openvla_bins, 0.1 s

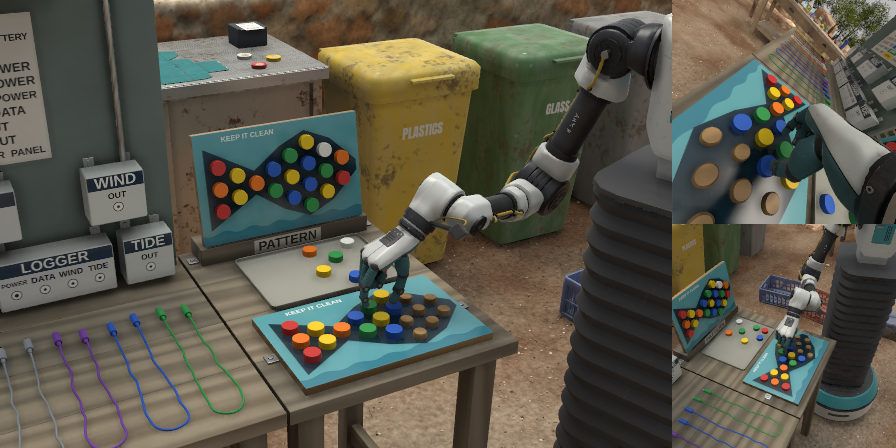R 82 142 1549, -12 92 38, -88 8 -47, 28, tips 14 17 124, 15 77 125, 6 43 74, -10 40 66, -21 39 59. Base. Camera 850, 1 -90 -44

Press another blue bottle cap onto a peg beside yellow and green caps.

126 122 130 129 129 128 68 128 128 128 128 128 128 128 128 128 128 128 128 128 128 128 128 128 128
